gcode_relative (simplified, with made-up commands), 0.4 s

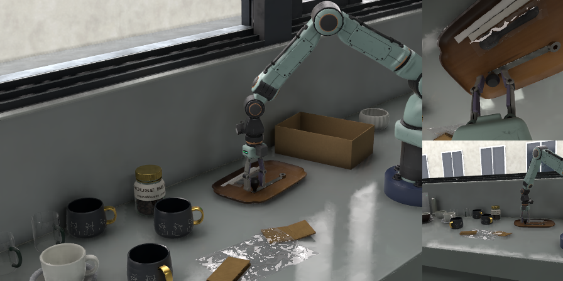R 332 -242 32, 0 0 -100, -100 -5 0, 35. Camera 1290 1015 731, -52 -78 -35, -83 56 -3

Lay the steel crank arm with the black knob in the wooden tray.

G91 G1 X-0.1 Y0.0 Z1.9 A0.0 B0.0 C0.0 S58.5
